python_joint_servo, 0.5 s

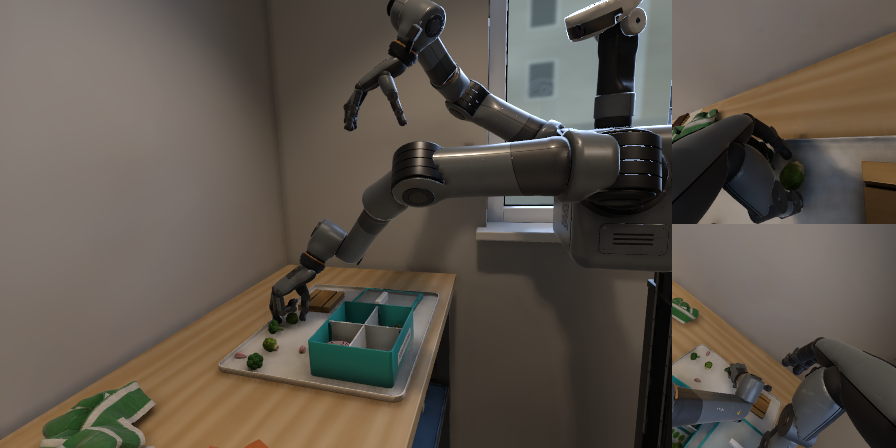R joints 115 42 -58 79 -99 102 -120, 504 51 477, 0 0 -100, 100 0 0, 96, tips 17 -13 122, 29 106 123, 6 107 125, -18 107 121. L joints 91 27 -115 68 69 -61 112, 725 100 23, 0 -1 -100, -79 -62 1, 25, tips 16 -18 123, 26 -75 125, 6 -44 75, -13 -40 67. Torso joints 671. Base. Camera 271 928 427, 35 -92 -19, -94 -35 -6
right.servo_j([2.005, 0.739, -1.017, 1.380, -1.721, 1.783, -2.090])
right.gripper.move(0.096)
right.move_thumb(0.017, -0.013, 0.122)
right.move_index(0.029, 0.106, 0.123)
right.move_middle(0.006, 0.107, 0.125)
right.move_ring(-0.018, 0.107, 0.121)
left.servo_j([1.592, 0.469, -2.000, 1.189, 1.213, -1.066, 1.963])
left.gripper.move(0.025)
left.move_thumb(0.016, -0.018, 0.123)
left.move_index(0.026, -0.075, 0.125)
left.move_middle(0.006, -0.044, 0.075)
left.move_ring(-0.013, -0.040, 0.067)
torso.move(0.671)
base.move(0.000, 0.000, 0.000)

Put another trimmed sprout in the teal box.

left.servo_j([1.584, 0.463, -2.001, 1.181, 1.205, -1.061, 1.968])
left.gripper.move(0.018)
left.move_thumb(0.017, -0.022, 0.123)
left.move_index(0.026, -0.070, 0.125)
left.move_middle(0.006, -0.044, 0.074)
left.move_ring(-0.013, -0.040, 0.066)
